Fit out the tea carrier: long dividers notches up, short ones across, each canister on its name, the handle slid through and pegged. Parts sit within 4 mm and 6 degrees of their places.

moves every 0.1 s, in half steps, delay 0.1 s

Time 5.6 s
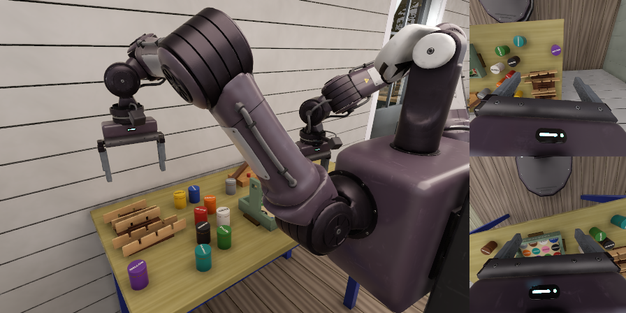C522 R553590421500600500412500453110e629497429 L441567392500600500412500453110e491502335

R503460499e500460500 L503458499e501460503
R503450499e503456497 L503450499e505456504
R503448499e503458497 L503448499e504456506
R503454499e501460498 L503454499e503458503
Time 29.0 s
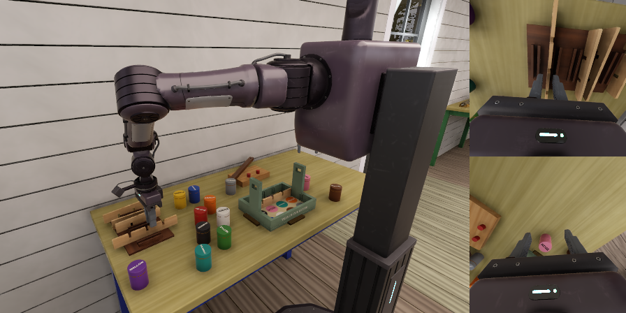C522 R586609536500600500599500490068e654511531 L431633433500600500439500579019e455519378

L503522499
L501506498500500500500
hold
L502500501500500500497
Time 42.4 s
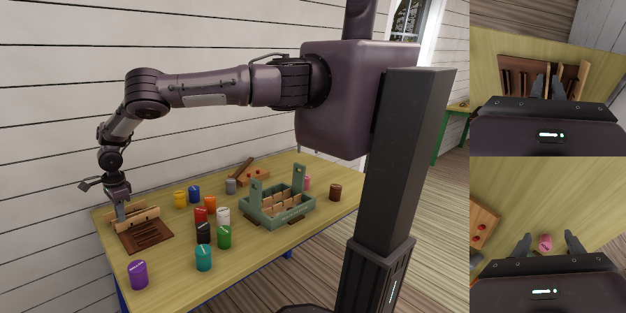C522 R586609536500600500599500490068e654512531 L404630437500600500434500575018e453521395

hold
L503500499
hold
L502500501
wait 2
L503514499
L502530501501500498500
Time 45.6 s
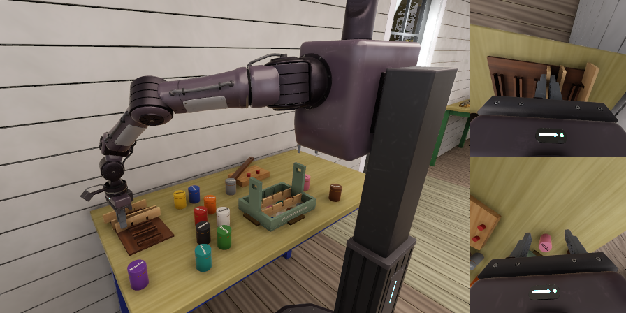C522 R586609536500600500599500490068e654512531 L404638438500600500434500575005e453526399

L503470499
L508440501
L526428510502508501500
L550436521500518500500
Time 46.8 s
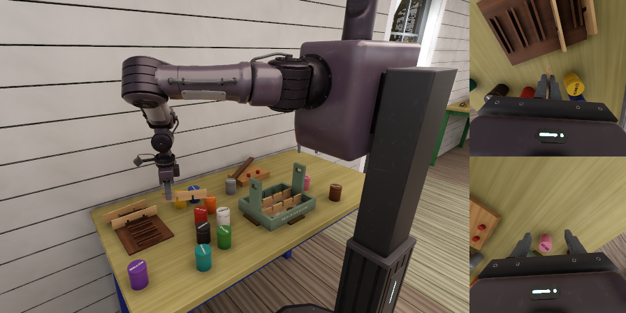C522 R586609536500600500599500490068e654511531 L444622458500600500480500598005e453515394

L598498546500536500500
L598498546500536500500e504492562
L599498549501536498500
L599498549500536500500
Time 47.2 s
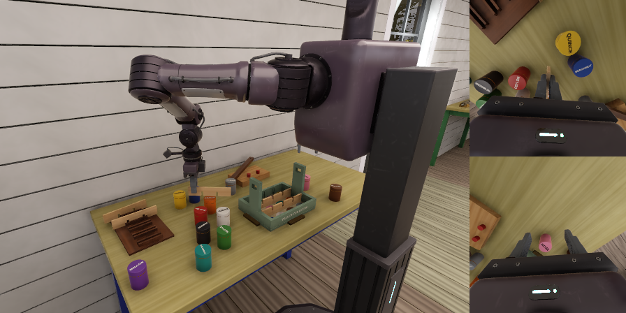C522 R586608536500600500599500490068e654511531 L465621469500600500508500600005e453514405

L598500546500536500500
L598498546501536498500
L601498539501538498500e525500574
L602498531500538500500e530498574
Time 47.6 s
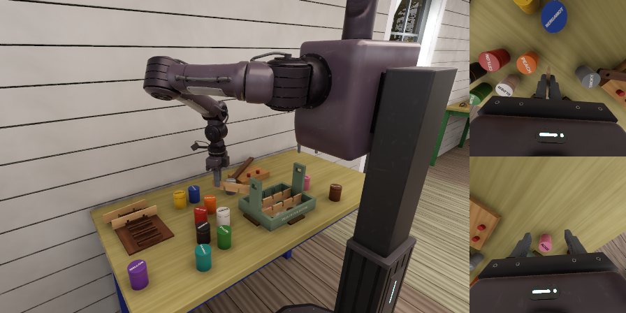C522 R586609536500600500599500490068e654511531 L487621480501600500536500593005e456515421

L605498521500538500500e533500571
L607498511500536500500e538504568
L607500500502536501500e541504565
L607500494503536499500
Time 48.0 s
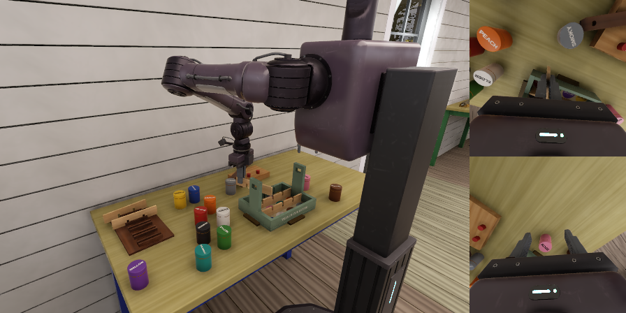C522 R586609536500600500599500490068e654511531 L510621485500600500561500579005e464515438

L605502493501536498500
L597508492500534500500
L566524495500522500500
L531538497500510500500
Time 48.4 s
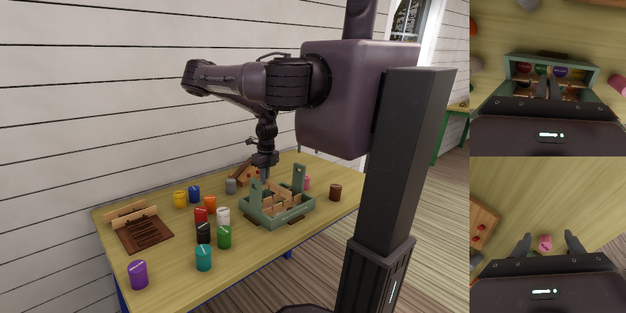C522 R587609536500600500599500490068e654511531 L532622484500600500579500561005e474517451

L510530497
hold
hold
hold
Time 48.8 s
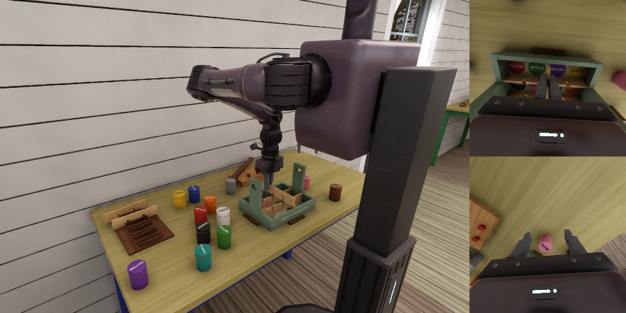C522 R586609536500600500599500490068e654511531 L534627484500600500581500559005e478521454

hold
hold
L497500497
hold
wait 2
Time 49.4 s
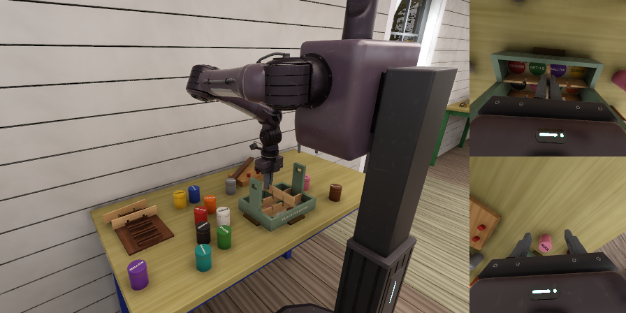C522 R586609536500600500599500490068e654511531 L534627484500600500581500559005e477521454

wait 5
L498502499
L498508499
L501512498
L501512498
L501510498
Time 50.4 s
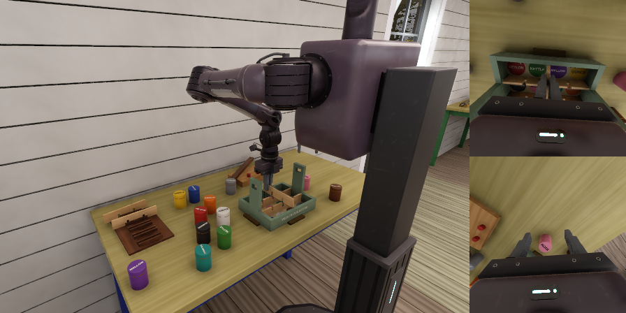C522 R586609536500600500599500490068e654511531 L534629484500600500581500559005e477522454

L501510498
L501512498
L501512498
L499512497
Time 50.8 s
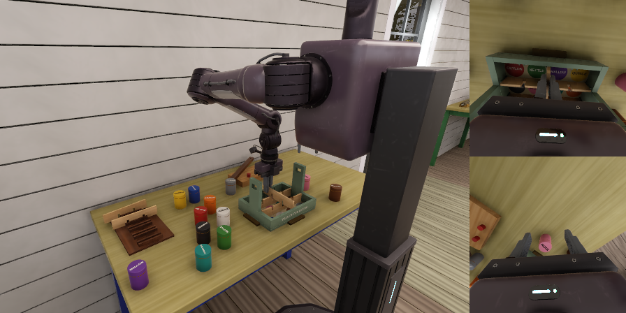C522 R586609536500600500599500490068e654511531 L534631484500600500581500559005e478524454

L499512497
L499512497
L501514498
L501514498
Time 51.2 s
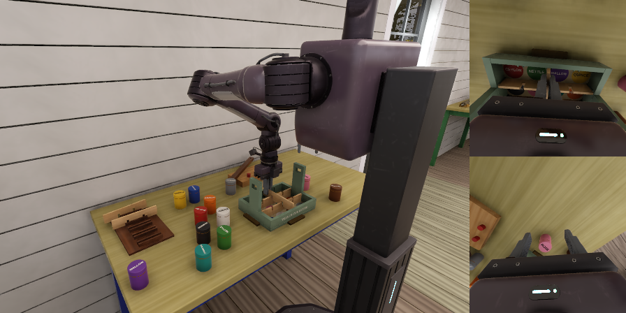C522 R586609536500600500599500490068e654511531 L534633484500600500581500559005e478525454

L501512498
L501512498
L501512498
L499512497
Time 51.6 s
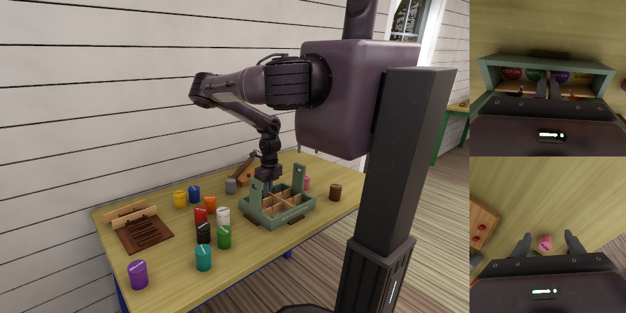C522 R586609536500600500599500490068e654511531 L534636484500600500581500559005e479527454

L499512497
L499510497
hold
hold
hold
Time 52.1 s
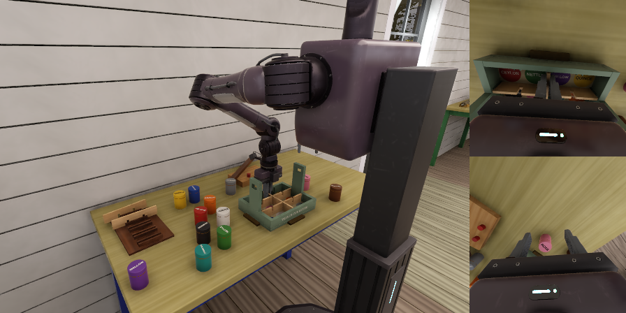C522 R586609536500600500599500490068e654511531 L534638484500600500581500559005e479528454

L500500500500500500510
hold
hold
hold
L499496497
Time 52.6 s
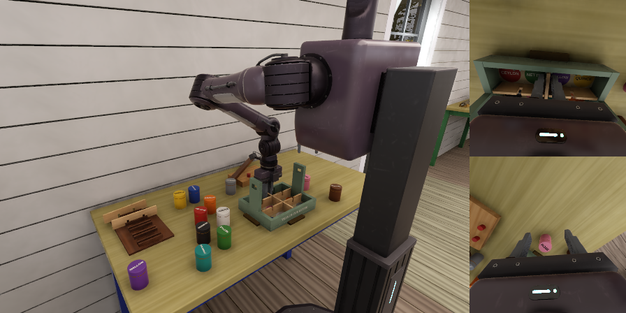C522 R586609536500600500599500490068e654511531 L534638484500600500581500559015e479528455

L499470497e494476500
L494444498500502500500e485462494
L470440495500510500500e473452481
L443450491500518500500
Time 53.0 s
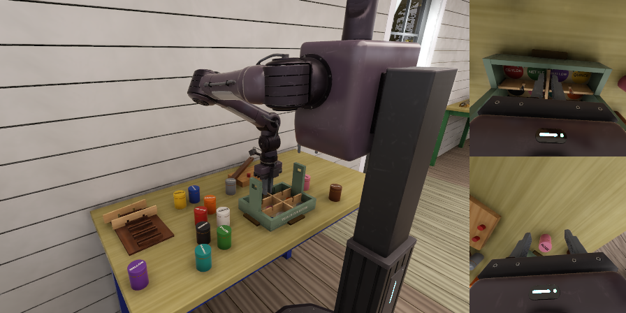C522 R586609536500600500599500490068e654512531 L533631484500600500581500558015e478524454

L416472489500528500500
L401492490500534500500
L397500490500534500500
L397500488500534500500
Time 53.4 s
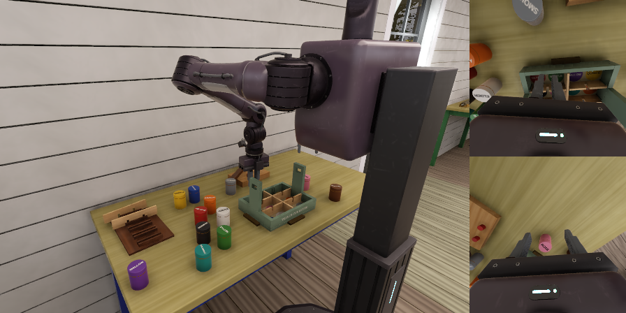C522 R586609536500600500599500490068e654511531 L516624482500600500591500541015e468514444

L397500488500534500500e459492433
L395502488500536500505e465506435
L395502488500536500500e471512437
L397500488502534501500e474508439
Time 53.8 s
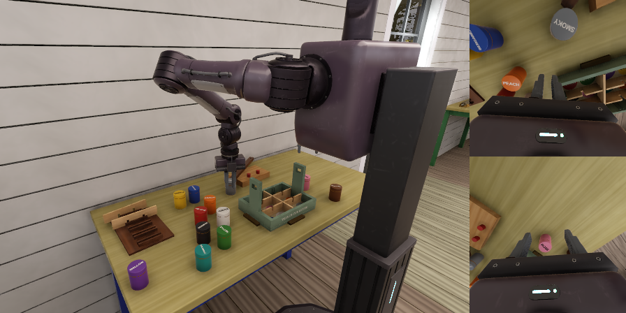C522 R586609536500600500599500490068e654511531 L493624480501600500599499516015e459512429

L397500488502534501500e480508445
L395500488500536500500e487510456
L395502488500536500500
L397500490500536500500
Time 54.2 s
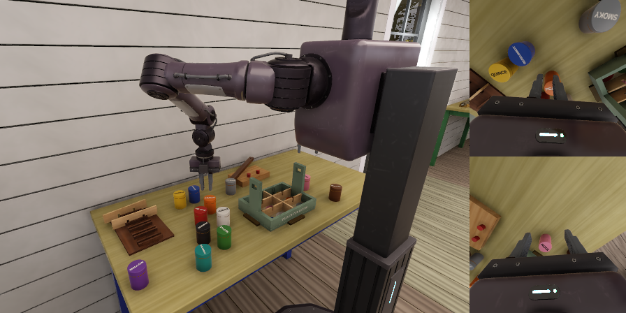C522 R586609536500600500599500490068e654512531 L470624477501600500599499490020e455514417

L397498490499536502500
L399500489501534503500e496506488
L397500488502534501500e498508493
L395502488500536500500e500512506
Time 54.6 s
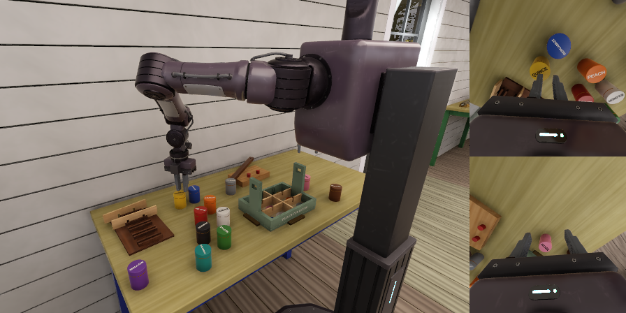C522 R586608536500600500599500490068e654511531 L447624475500600500593500464020e454514413

L397498490499536502500e504514517
L399500489500534500500e504512529
L402504488500536500500
L406506489499534502500
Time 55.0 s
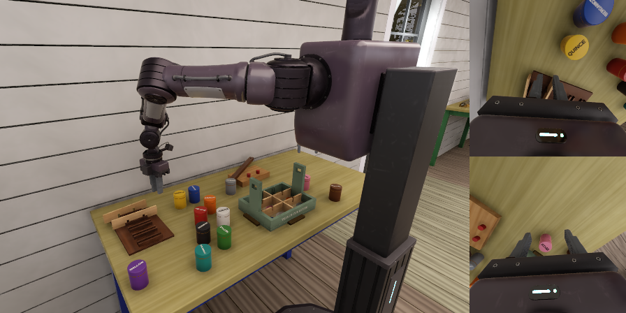C522 R586608536500600500599500490068e654512531 L424624472501600500580499441020e455516416

L436520495501522503500
L467532498502510501500
L488524498
L499508497
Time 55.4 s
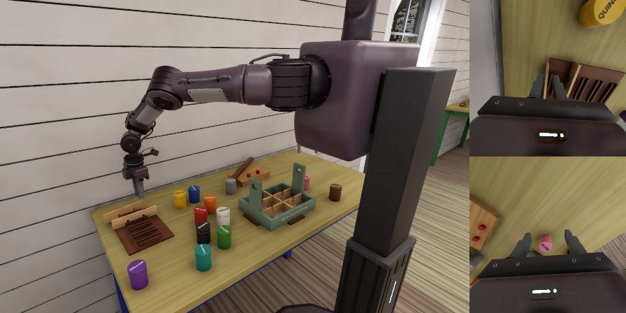C522 R586609536500600500599500490068e654512531 L409629470501600500569499427020e458523425

L501500498499500502500
hold
hold
hold
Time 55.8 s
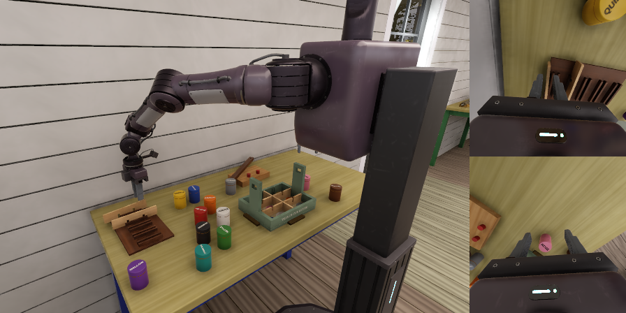C522 R586609536500600500599500490068e654512531 L408630470500600499569499427020e458523426

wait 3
L503502497
hold
L503500497
hold
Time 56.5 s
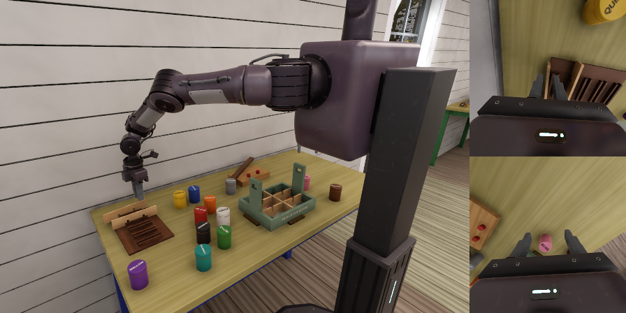C522 R586609536500600500599500490068e654512531 L409630470500600499569499427020e458523426

hold
L503514499
L503530497502500501500
L503538497
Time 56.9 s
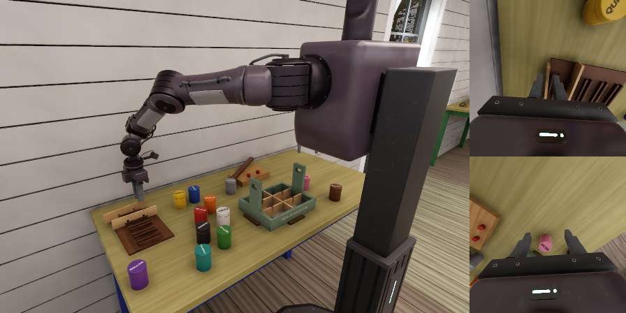C522 R586609536500600500599500490068e654512531 L409632470500600500568499427020e458524426

L501534498
L503522499
hold
hold
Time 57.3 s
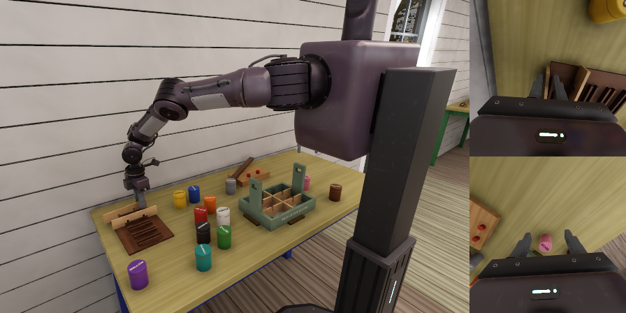C522 R586609536500600500599500490068e654512531 L409638470500600500569500427020e460529427

L501498498500500500480
L501500498
hold
hold
hold
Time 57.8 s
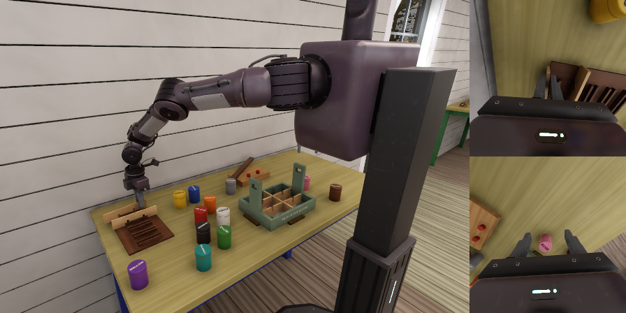C522 R586609536500600500599500490068e654512531 L409638470500600500569500427005e460529428

hold
L503494499
L503468499
L505440498
L524424499500494500500
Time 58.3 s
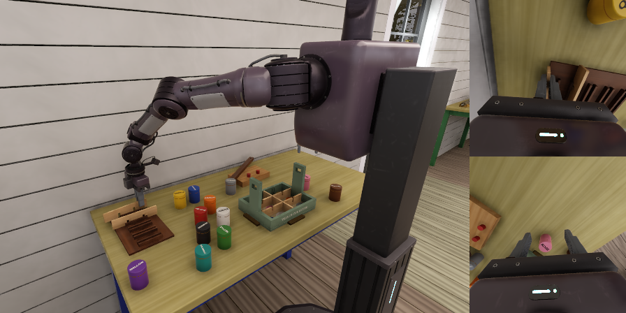C522 R586609536500600500599500490068e654512531 L409635470500600500569500427005e459527426

L548426499500484500500
L571442499500474500500
L590460500500468500500
L600468502501464498500
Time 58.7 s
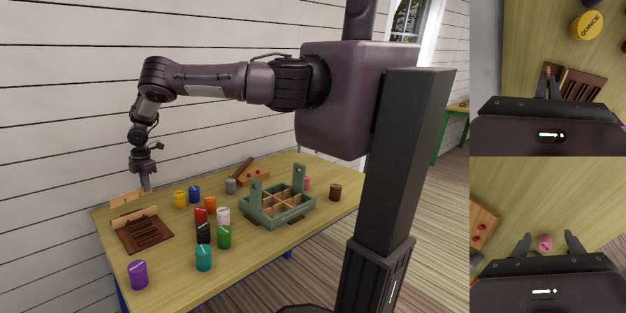C522 R586609536500600500599500490068e654512531 L419620470499600500577501436005e454515415

L602472503499462497500
L602472503498462499500
L603472501500464500500
L603472501501464498500
